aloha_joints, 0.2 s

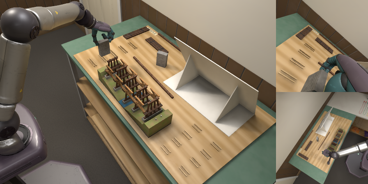R joints -9 33 30 83 -52 45 61, 607 262 176, 0 -1 -100, 100 0 0, 52, tips 16 11 124, 20 78 125, 4 78 126, -10 40 66, -21 39 59. Torso joints 599. Base. Camera 193 -633 861, 39 55 -74, 82 -58 0
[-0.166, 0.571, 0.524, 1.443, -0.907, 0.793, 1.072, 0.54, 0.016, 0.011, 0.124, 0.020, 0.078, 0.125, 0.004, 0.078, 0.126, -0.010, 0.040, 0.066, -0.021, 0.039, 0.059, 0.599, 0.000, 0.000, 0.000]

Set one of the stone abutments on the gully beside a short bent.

[-0.005, 0.451, 0.565, 1.579, -0.827, 0.726, 0.954, 0.38, 0.016, 0.021, 0.123, 0.020, 0.074, 0.125, 0.004, 0.074, 0.124, -0.010, 0.040, 0.066, -0.021, 0.039, 0.059, 0.600, 0.000, 0.000, 0.000]
